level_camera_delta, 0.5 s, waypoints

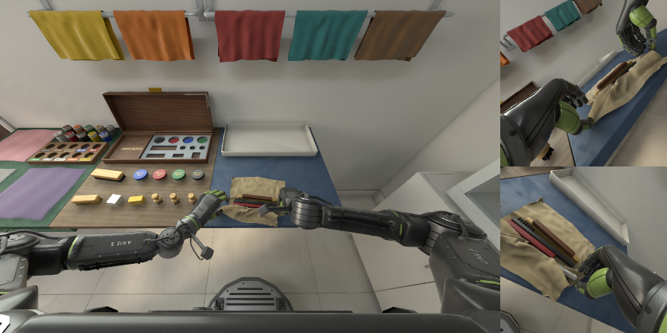R 122 570 294, 0 100 4, 1 -4 100, 18, tips 15 30 124, 21 63 125, 4 63 125, -13 63 122, -28 65 109. L -103 576 308, 30 81 51, -41 59 -70, 31, tips 15 -23 124, 21 -69 125, 4 -69 126, -13 -70 122, -28 -72 109. Base. Head 0 49. Camera 1404, 0 75 66, 100 0 0

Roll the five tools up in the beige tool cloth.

R492516501500499500501t500500500i500500500m500500500r500500500l500499500 L500501500500500500502t500501500i500500500l500500500
